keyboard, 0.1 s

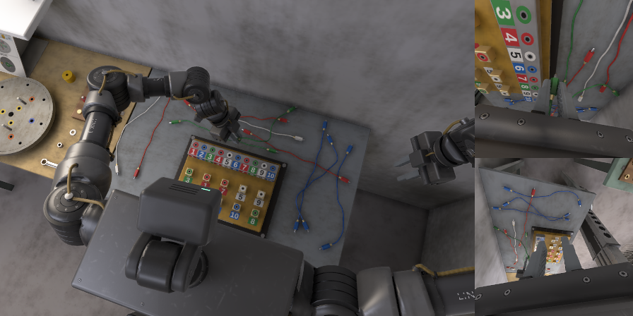R 370 831 224, -31 95 -4, 11 0 -99, 26. L -47 1114 424, 35 92 -17, 46 -1 89, 13. Base. Camera 1238, -4 95 30, 100 4 0

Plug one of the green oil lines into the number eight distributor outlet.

L> d6 r2 s12 k2 q2 l3 x13
